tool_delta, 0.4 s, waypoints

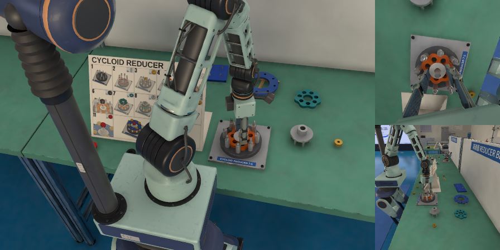R 104 960 832, 0 100 0, 12 0 -99, 47. Base. Camera 1024, -6 74 67, 100 8 0

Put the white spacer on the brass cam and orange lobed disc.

R500500500500500500510 B500500500
